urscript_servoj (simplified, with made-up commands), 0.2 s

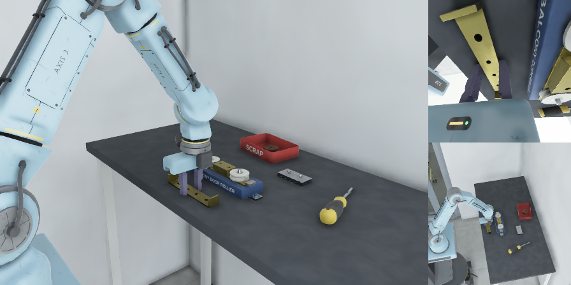R joints -22 31 -14 116 3 40 78, 500 85 13, 0 0 -100, 100 0 0, 30. Torso joints 432. Base. Camera 9 -577 412, 60 73 -33, 77 -63 1
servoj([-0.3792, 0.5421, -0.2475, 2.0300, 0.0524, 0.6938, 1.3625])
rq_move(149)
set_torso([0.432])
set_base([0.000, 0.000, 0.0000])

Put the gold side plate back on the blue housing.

rq_move(174)
